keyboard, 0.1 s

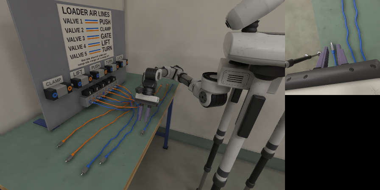R 12 426 602, -19 87 -46, -92 1 40, 22. Base. Camera 503, 1 44 90, 100 -2 0

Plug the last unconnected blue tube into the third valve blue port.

B -3 -1 0.0
